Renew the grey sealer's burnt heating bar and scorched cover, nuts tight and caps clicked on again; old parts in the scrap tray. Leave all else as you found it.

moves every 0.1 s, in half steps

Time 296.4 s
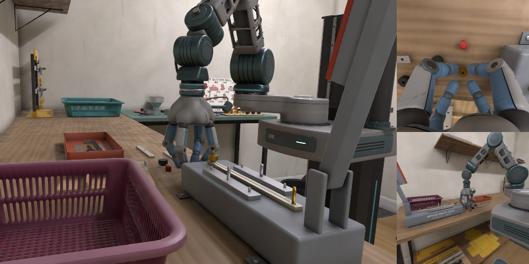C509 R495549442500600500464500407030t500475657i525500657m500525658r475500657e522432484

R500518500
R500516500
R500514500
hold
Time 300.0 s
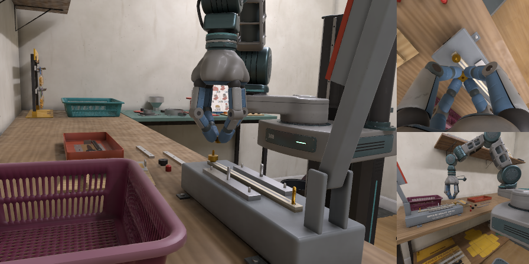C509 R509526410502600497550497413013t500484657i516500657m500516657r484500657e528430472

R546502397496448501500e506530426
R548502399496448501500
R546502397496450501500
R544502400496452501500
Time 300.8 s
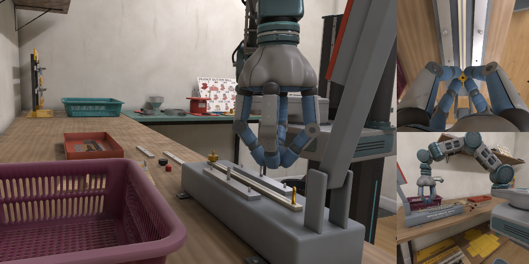C509 R528527368503600495593495463013t500484657i516500657m500516657r484500657e533442440

R521510453
R520510457
R514508470
hold
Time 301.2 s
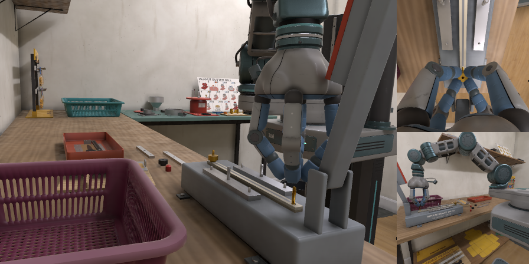C509 R532530359503600495593496464013t500484657i516500657m500516657r484500657e536446432

hold
hold
R500500500
R500502500
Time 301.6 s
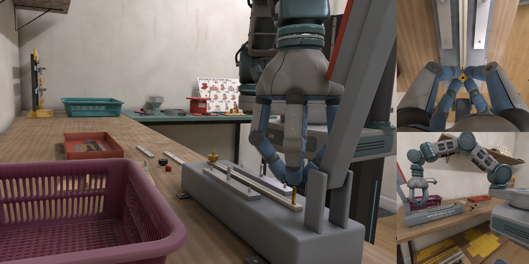C509 R532530359502600494593496464013t500484657i516500657m500516657r484500657e536446432

R500506500
R500508500
R500510500
R500510500
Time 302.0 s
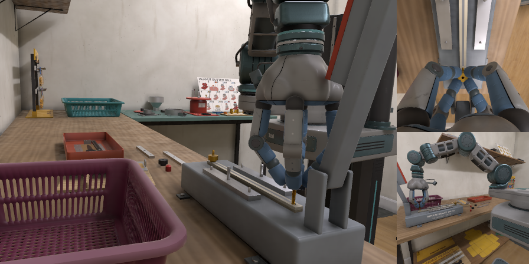C509 R532532359502600494593496464013t500484657i516500657m500516657r484500657e536446432

R500510500
R500510500
R500510500
R500510500
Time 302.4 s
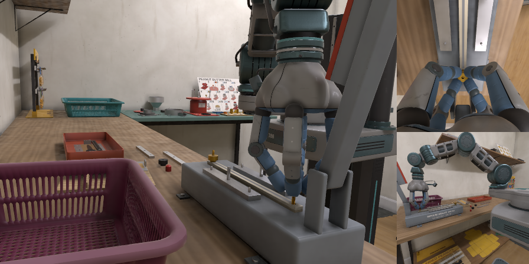C509 R532534359502600494593496464013t500484657i516500657m500516657r484500657e536447432

R500510500
R500510502
R500510502
R500508500t500510495m501483491
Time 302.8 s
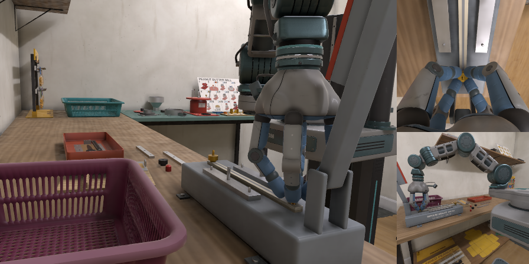C509 R532536359502600494593496464013t500484657i516500657m500516657r484500657e536448431

Ri482500490m501483491
Rm501483491
Rm501483490
Rm501483490
R500500502t500505498i491500496m501491496r508500496
R500498502t500501500i501500500m500500501r501500500
R497492504500494500500t500498500i502500500m500502500r498500500
R496482509499482504500t500496500i504500500m500504500r496500500
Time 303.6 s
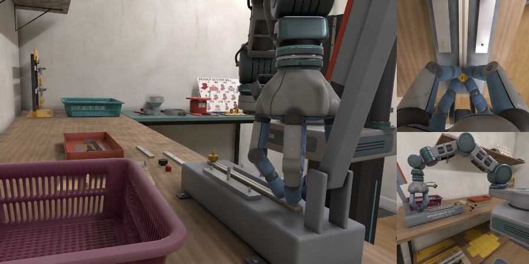C509 R532536359503600494594496466016t500483657i518500657m500518658r482500658e536448431

R491476517501472506500t500489500i511500500m500510499r490500499e501494518
R488476522501466506500t500478500i522500500m500523498r478500499
R482482519501466506500t500469500i531500500m500532499r469500500
R480484510501470506500t500464500i537500500m500537500r463500500
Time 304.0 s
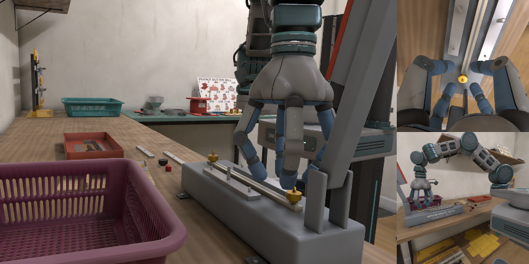C509 R529531363499600495599500488058t500461657i537500657m500538657r463500657e536446436

R479488502501474504500t500462500i539500500m500538500r461500500
R479494494501476504500t500462500i540500500m500539500r460500500
R482496488503476505500
R485496485501478504500
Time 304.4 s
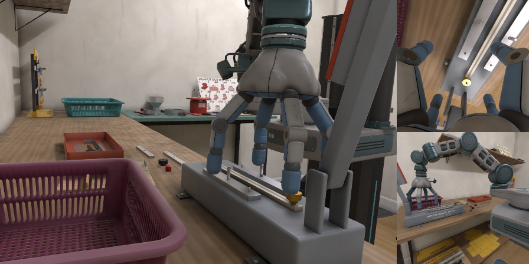C509 R525529362497600496600503508148t500415658i582500658m500582658r418500658e535446435

R485498485501478504500
R482498486501478504500
R483498484501478504500
R483498484501478504500i501500500
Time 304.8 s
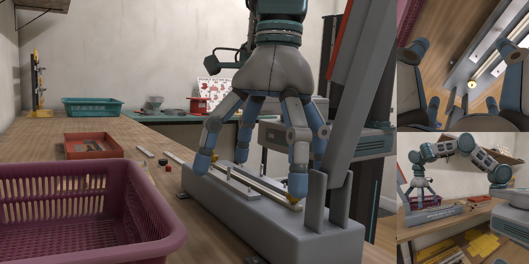C509 R521529359495600496597506524157t500411657i587500658m500588658r412500658e535448431

R484502487503478505500
R485506485503478505500
R488512488501484504500
R491518492500492502500
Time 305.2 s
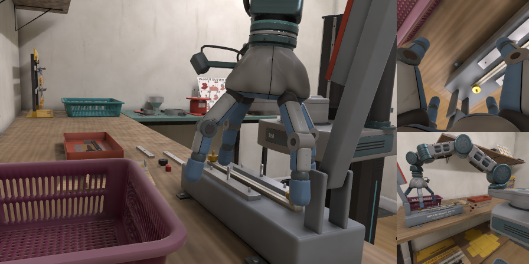C509 R518530356493600497592508539157t500411657i588500658m500588658r412500658e535450427

R496524497
R498526500
R500520500
hold
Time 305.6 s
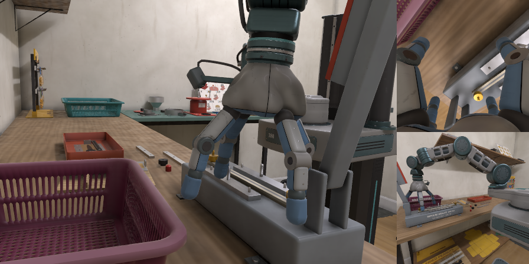C509 R517535356492600497591508540157t500411657i588500658m500588658r412500658e534452426

hold
hold
hold
R495500505
R489500506
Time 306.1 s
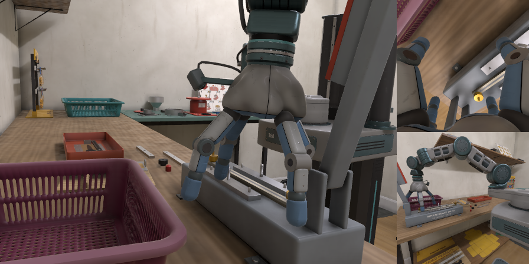C509 R517535356492600497591508540157t500411657i588500658m500588658r412500658e534452427

R476500499
R470500488
R479500480
R497500475
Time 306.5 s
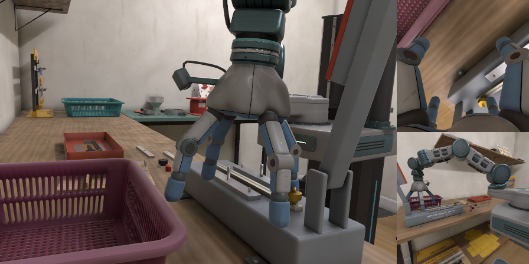C509 R512535354493600497591508540159t500411657i588500658m500590657r412500658e532454425

R506500469
R510498459
R512498460498504502500m500490504
R511500474m500485506
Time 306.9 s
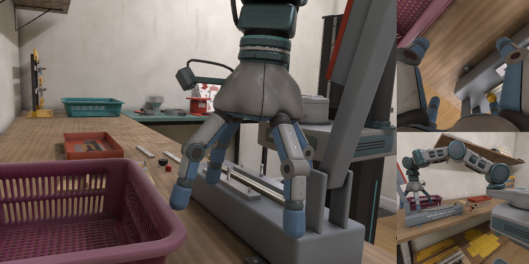C509 R514535348493600497591508542160t500411657i588500658m500598654r412500658e535457419

R522500500m500485506
R532500526m500490503e509482528
R511498547m500499500e495476548
R481498555m500503499e481476547
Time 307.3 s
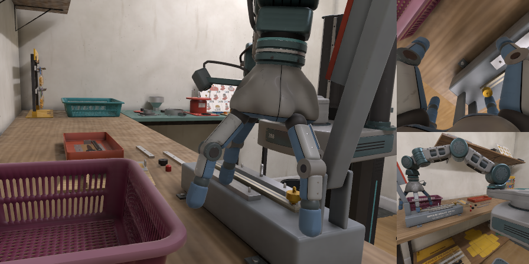C509 R518535352492600496591509540153t500411657i588500658m500583659r412500658e536454423

R465500532m500505498e479490526
R467502500
R480502478
R495500473
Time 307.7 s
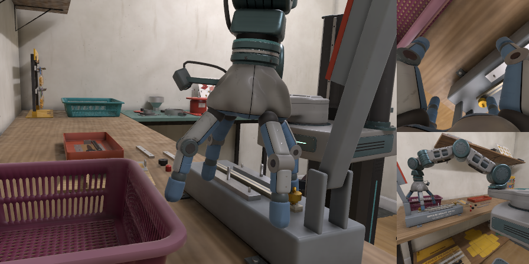C509 R512535354492600497591508540158t500411657i588500658m500589657r412500658e532454425

R506498469
R511498461
R514496458m500492504
R512498470m500486506
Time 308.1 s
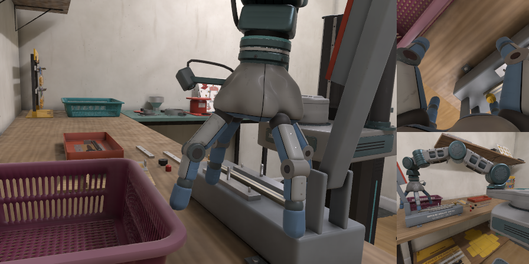C509 R515535348492600497590508542160t500411657i588500658m500598654r412500658e535458419

R520500500m500485506
R532500526m500491503
R511498547m500499500
R482500553m500503499
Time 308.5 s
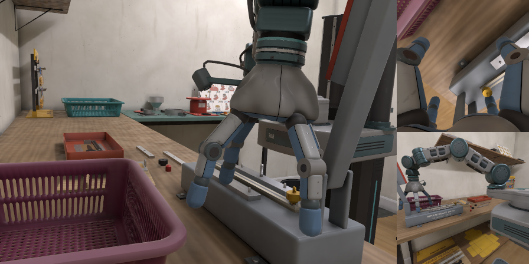C509 R519535352492600496591509540154t500411657i588500658m500585659r412500658e536454423

R463500532
R465500499
R482500478
R499500473
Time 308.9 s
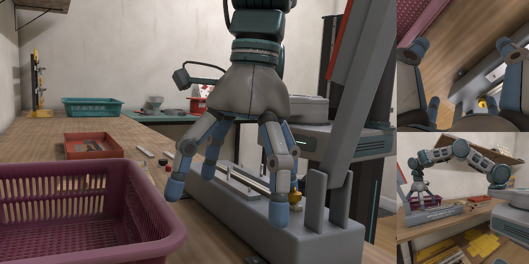C509 R512535354492600497591508540158t500411657i588500658m500589658r412500658e532454425

R506498469
R512498460m500498500
R516496456
R514500468m500486505e512520478
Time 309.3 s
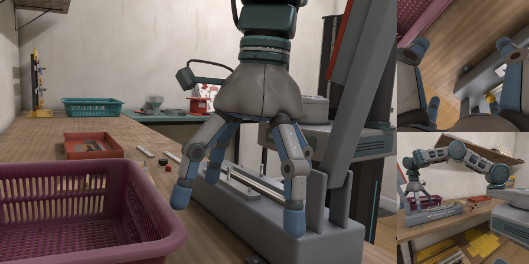C509 R515535348493600497590508542160t500411657i588500658m500598654r412500658e535457419

R521500498m500486505
R530500526m500494502
R511498549m500500501
R481500555m500502500
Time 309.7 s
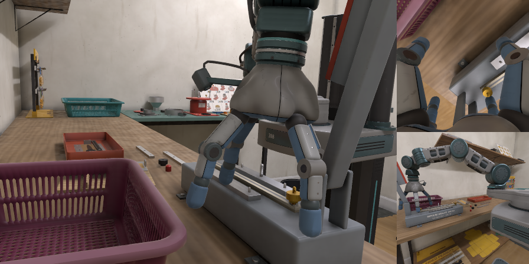C509 R519535352492600496591509540156t500411657i588500658m500586658r412500658e536455423

R463500532m500502499
R465500499
R482500478
R497500473
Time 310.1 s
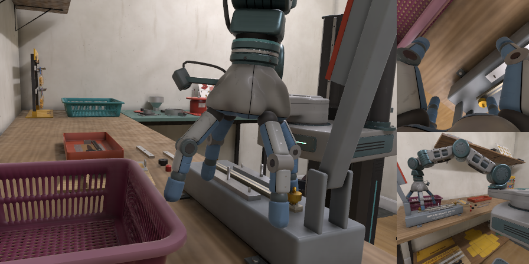C509 R512535354492600497591508540158t500411657i588500658m500589657r412500658e532454425

R506498469
R511498461
R514498458m500492504
R514500468m500486506
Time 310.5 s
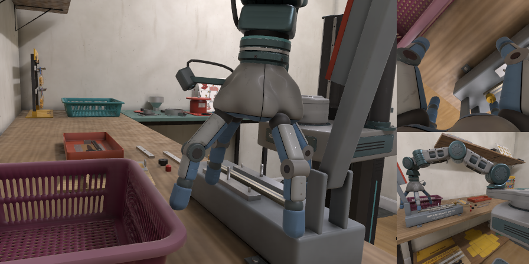C509 R514535348492600497590508542160t500411657i588500658m500598653r412500658e535458419

R521500498m500485506
R532498523m500492503
R526498521m500499500
R511500508m500503499
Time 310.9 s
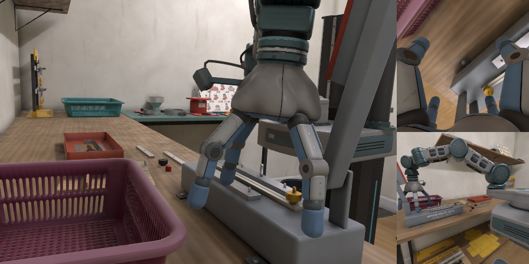C509 R520535350492600496591509540154t500411657i588500658m500585659r412500658e537455421

hold
hold
R484498528e486492528
R470498549e477482546
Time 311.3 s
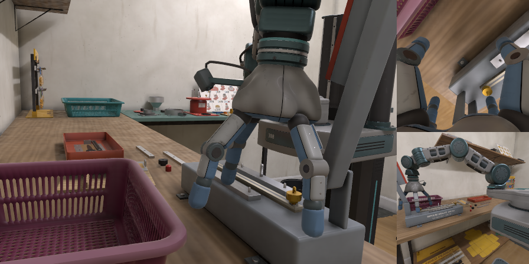C509 R519535351492600497591509540157t500411657i588500658m500588658r412500658e536455423

R461498533e477494526
R467500500
R484502477
R497500473
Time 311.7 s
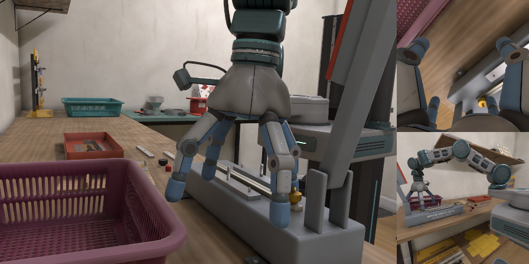C509 R512535354492600497591508540158t500411657i588500658m500589658r412500658e532455425

R504498470
R510498461
R514496458m500492502
R514500468m500485505
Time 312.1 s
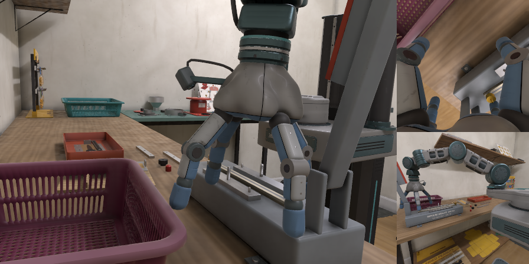C509 R514535348493600497590508542160t500411657i588500658m500598654r412500658e534458419

R523500498m500485505
R532500526m500492503
R511498549m500500501
R482500553m500503499
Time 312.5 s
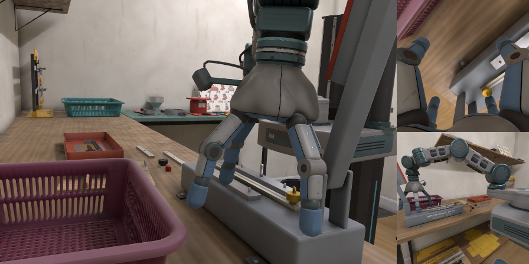C509 R519535352492600496591509540154t500411657i588500658m500585659r412500658e536455423

R463500532
R465500501m500502499
R482500478
R497500473
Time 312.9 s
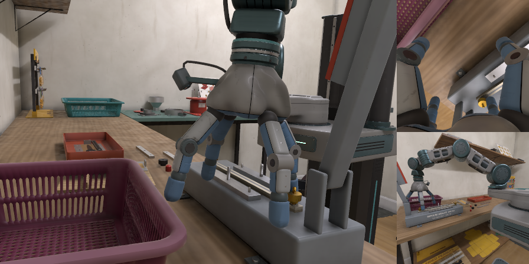C509 R512535354492600497591508540158t500411657i588500658m500589657r412500658e532454425

R506498469
R511498461
R514498458m500493503
R514500468m500486506
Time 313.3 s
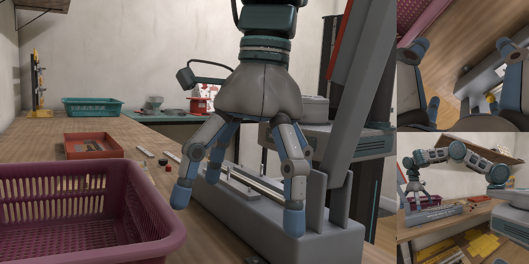C509 R515535348493600497590508542160t500411657i588500658m500598654r412500658e535457419

R521500498m500485506e510504502
R532498526m500492503
R511498549m500499500
R482500553m500503499
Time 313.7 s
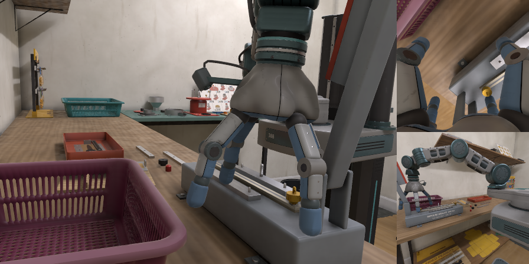C509 R519535352492600496591509540154t500411657i588500658m500585659r412500658e536455423

R464500530
R465498499
R483502481m500501499
R497502473
